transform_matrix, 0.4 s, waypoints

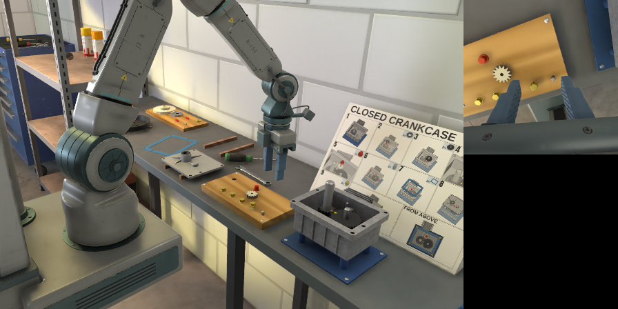R 486 -83 132, 0 0 -100, -28 -96 0, 47. Base. Camera -214 -694 582, 61 68 -40, 75 -66 2
matrix: 0.961 -0.278 -0.003 0.486 -0.278 -0.961 0.000 -0.083 -0.003 0.001 -1.000 0.132; gripper: 0.047
base: 0.000 0.000 0.000

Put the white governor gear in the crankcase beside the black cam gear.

matrix: 1.000 -0.009 -0.007 0.488 -0.009 -1.000 -0.001 -0.006 -0.007 0.001 -1.000 0.064
